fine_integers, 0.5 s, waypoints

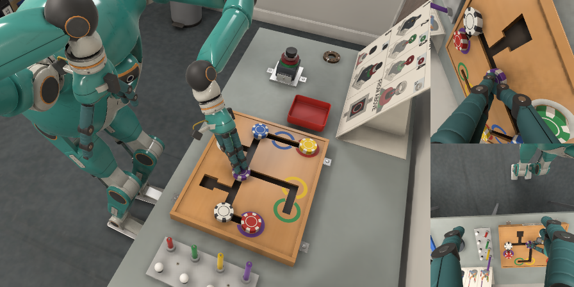R 324 -296 243, 0 0 -100, 0 100 0, 126, tips 0 -75 146, 12 74 147, -12 74 147. L 536 -136 24, 50 -29 -81, -70 41 -58, 0, tips 0 -16 141, 12 -20 158, -12 -20 157. Camera 688 -643 764, -23 57 -79, 92 38 0
32403,-29580,24334,17,31399,-3,12610,0,-7488,14559,1151,7362,14674,-1152,7362,14674,53588,-13636,2412,-13583,23670,-7572,0,0,-1605,14114,1152,-2022,15750,-1151,-2018,15750

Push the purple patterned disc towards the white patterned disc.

32451,-29639,24284,15,31410,4,12610,0,-7487,14560,1151,7360,14675,-1152,7360,14675,53664,-18992,1864,-13604,23741,-7483,0,0,-3202,12591,1151,-953,15553,-1152,-1059,15552
